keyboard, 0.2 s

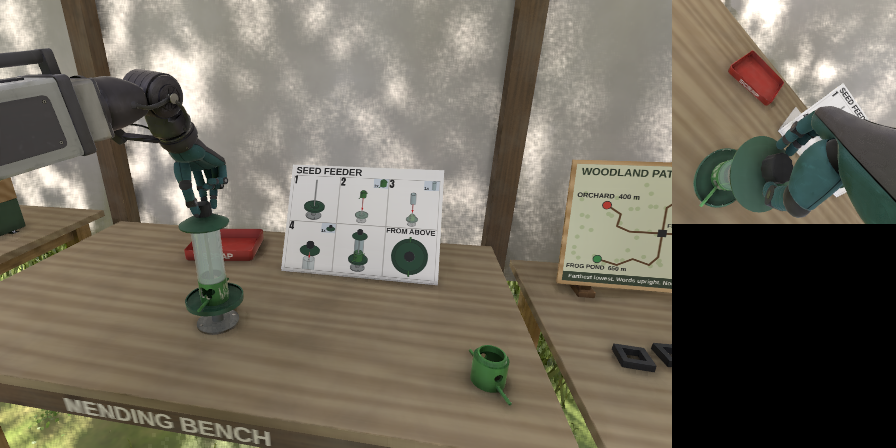R -264 238 714, 12 99 -12, 10 11 99, 44, tips 15 18 122, 24 77 123, 6 77 123, -9 31 79, -18 32 70. Base. Camera 507, 0 36 93, 100 1 0

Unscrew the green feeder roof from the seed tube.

> d2 s1 e23
